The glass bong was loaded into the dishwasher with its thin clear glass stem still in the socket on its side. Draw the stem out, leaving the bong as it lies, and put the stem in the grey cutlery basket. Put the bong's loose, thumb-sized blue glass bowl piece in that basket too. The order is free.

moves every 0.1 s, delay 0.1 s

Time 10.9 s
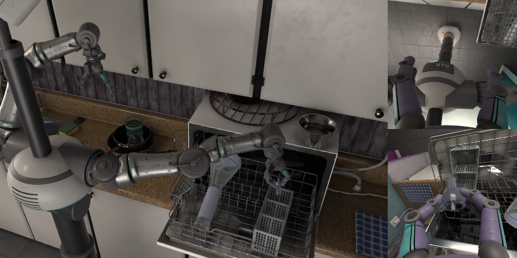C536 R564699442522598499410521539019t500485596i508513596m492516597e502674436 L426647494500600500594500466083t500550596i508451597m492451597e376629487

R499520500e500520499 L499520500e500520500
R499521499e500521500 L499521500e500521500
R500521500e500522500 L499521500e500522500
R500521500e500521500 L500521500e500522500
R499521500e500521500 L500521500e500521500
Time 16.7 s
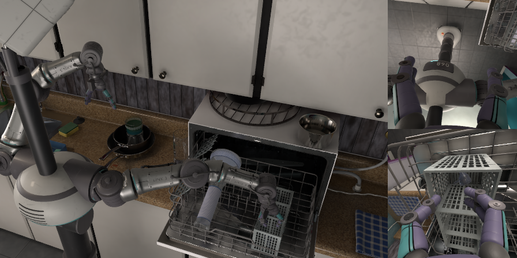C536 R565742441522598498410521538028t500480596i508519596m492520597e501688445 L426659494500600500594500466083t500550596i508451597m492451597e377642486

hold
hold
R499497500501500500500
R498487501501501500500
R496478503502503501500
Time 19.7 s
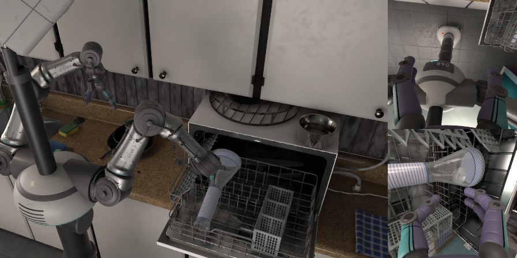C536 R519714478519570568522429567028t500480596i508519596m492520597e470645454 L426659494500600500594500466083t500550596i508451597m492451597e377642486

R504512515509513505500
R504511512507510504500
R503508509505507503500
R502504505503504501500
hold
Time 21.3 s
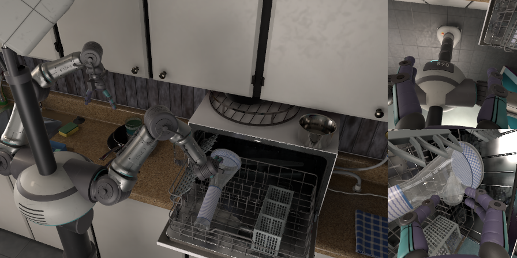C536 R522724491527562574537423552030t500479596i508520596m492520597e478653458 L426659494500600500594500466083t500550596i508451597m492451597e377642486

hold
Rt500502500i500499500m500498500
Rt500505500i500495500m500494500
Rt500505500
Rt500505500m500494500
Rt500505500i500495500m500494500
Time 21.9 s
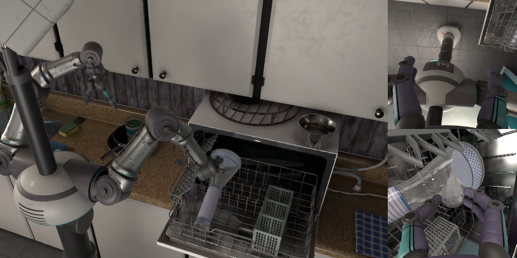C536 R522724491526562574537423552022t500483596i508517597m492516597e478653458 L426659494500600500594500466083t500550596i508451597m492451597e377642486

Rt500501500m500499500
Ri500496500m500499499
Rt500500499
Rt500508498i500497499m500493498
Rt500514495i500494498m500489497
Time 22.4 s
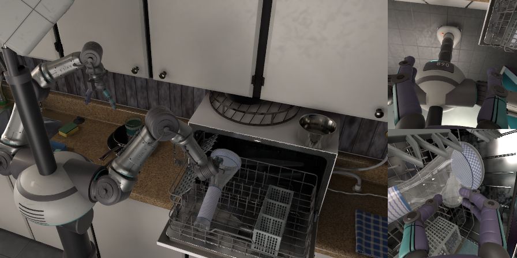C536 R522724491526562574537423552020t500483596i508513597m492515597e478653458 L426659494500600500594500466083t500550596i508451597m492451597e377642486

hold
Rt500512496i500494498
Rt500511496i500493497
Rm500489496
Rm500488496
R499499499
R497494492t500512495
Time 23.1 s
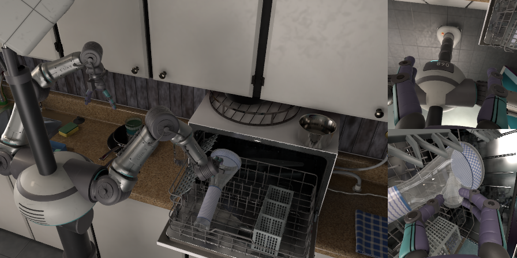C536 R522724491526562574537423552017t500485596i508513596m492515597e478652458 L426659494500600500594500466083t500550596i508451597m492451597e377642486

R494487485i500492497
R492481478t500513495m500488496
R490477473e483483488
R489473469m500487496e478485497
R489471467499500500500e476489507
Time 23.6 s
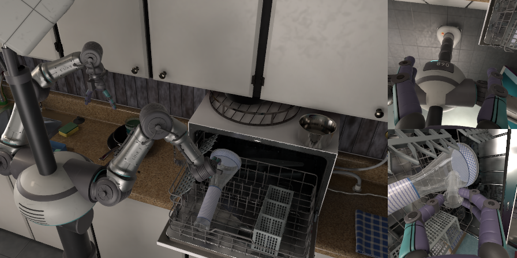C536 R519716480526562574537423552017t500485596i508513596m492515597e471645453 L426659494500600500594500466083t500550596i508451597m492451597e377642486

R494473468496500500500t500514495i500491497e481495513
R502478472492500500500e488499511
R517488482488501499500t500514494e499505511
R528498492484501499500m500486495e509511515
R533503498482500499500e513513514
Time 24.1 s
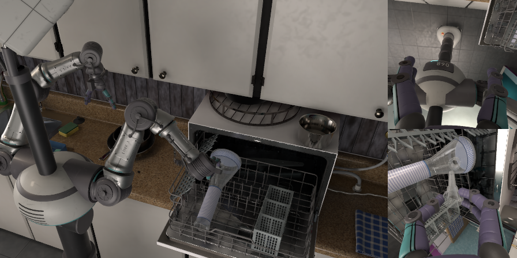C536 R521705466528572564537431562017t500485596i508513596m492515597e467646460 L426659494500600500594500466083t500550596i508451597m492451597e377642486

R533504499482500498500e515515512
R533503498482501498500
R533503498482501498500
R533503498482500498500
R532504498482500498500
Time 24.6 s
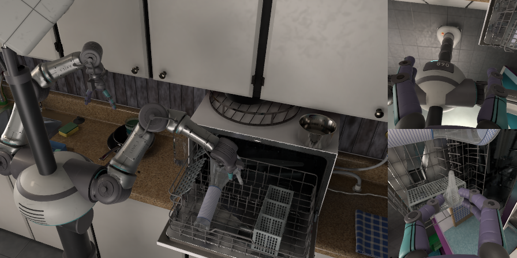C536 R537707465530587539536452580017t500486596i508513596m492515597e474654465 L426659494500600500594500466083t500550596i508451597m492451597e377642486

R532504498482501498500
R531504499482501498500
R527508499483501498500
R521512499484500499500
R513513500488500499500
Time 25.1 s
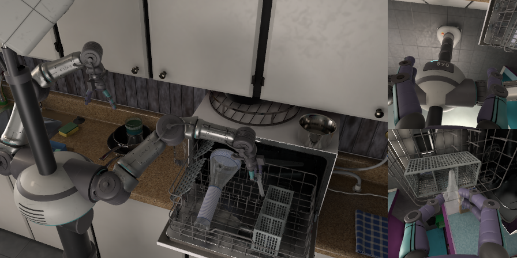C536 R554711464533594508536480591017t500486596i508513596m492515597e485667467 L426659494500600500594500466083t500550596i508451597m492451597e377642486

R506511500492500499500
R502506500496500499500
hold
hold
hold
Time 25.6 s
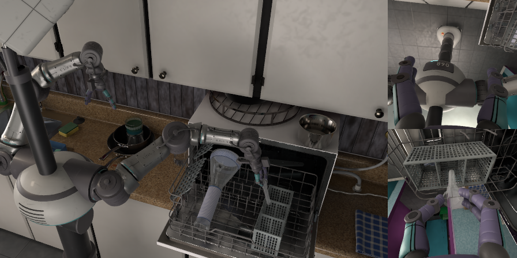C536 R558715463534594495536492593017t500486596i508513596m492515597e488674468 L426659494500600500594500466083t500550596i508451597m492451597e377642486

R503509499
R506520499
R508530499e509521499
R510536499
R511538498
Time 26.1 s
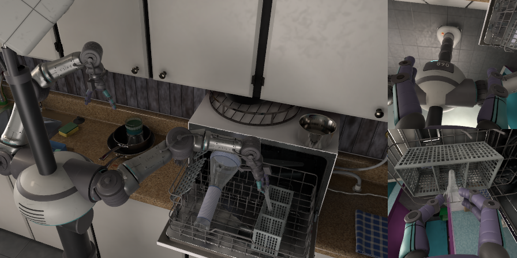C536 R561727463534594495536492593017t500486596i508513596m492515597e491682467 L426659494500600500594500466083t500550596i508451597m492451597e377642486

R511537498
R509532498
R507526498
R505520499
R504514500t500511496i500493498m500489497
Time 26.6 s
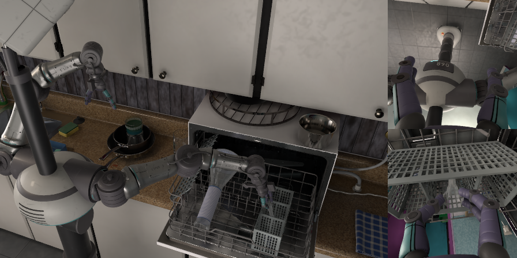C536 R566743462534594495536492593017t500486596i508513596m492515597e496694461 L426659494500600500594500466083t500550596i508451597m492451597e377642486

R502507500t500504499i500498499m500496499
Rt500499500i500501500m500501500
hold
R500500500t500499500i500501500m500501500
Ri500501500m500501500
Rt500497500i500503500m500503500
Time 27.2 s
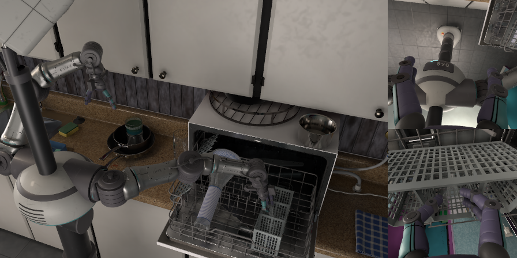C536 R567745462534594495536492593021t500484596i508514596m492517598e497696459 L426659494500600500594500466083t500550596i508451597m492451597e377642486

Rt500495499i500505500m500504499
hold
Rt500498500
Rm500501500
Ri500501500
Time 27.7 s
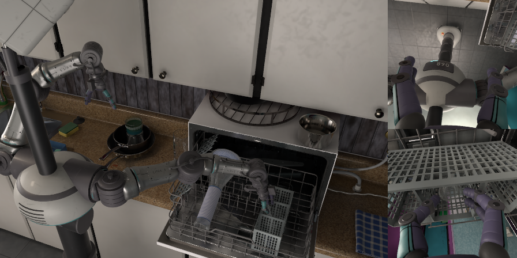C536 R567745462534594495536492593030t500479596i508520596m492521597e497696459 L426659494500600500594500466083t500550596i508451597m492451597e377642486

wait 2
R497490500t500496500i500504500m500503500
R494478499t500498500i500502500m500501500
R493466495t500495500i500505500m500504500
R495460489t500493500i500507500m500507500
R498459484t500493500i500507500e497477498
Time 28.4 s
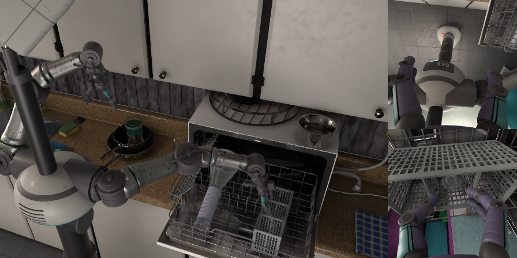C536 R565737461534594495536492593034t500477596i508522596m492522597e495688463 L426659494500600500594500466083t500550596i508451597m492451597e377642486

R500462481
R501470484
R500479488
R500489494
R500496498
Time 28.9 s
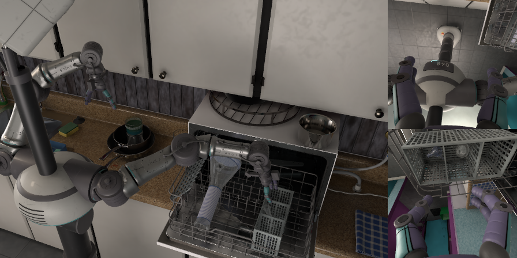C536 R564720453534594496536492593047t500470596i508529596m492529597e494679460 L426659494500600500594500466083t500550596i508451597m492451597e377643486

hold
hold
hold
hold
hold
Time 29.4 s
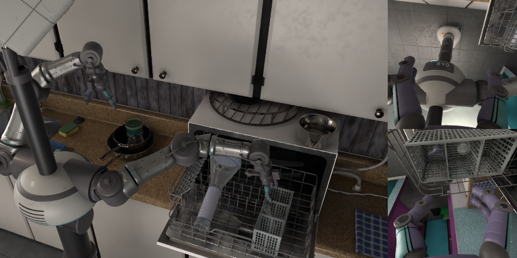C536 R565719453534594495536492593048t500470596i508529596m492529597e494678459 L426659494500600500594500466083t500550596i508451597m492451597e377643486

hold
hold
hold
hold
hold
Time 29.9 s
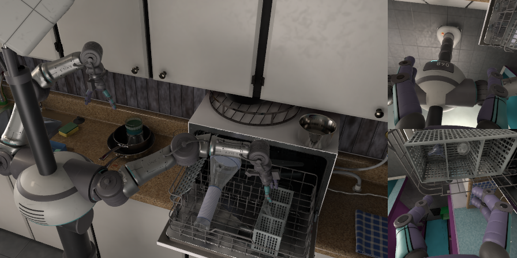C536 R565719453534594495536492593048t500470596i508529596m492529597e494678459 L426659494500600500594500466083t500550596i508451597m492451597e377643486

done
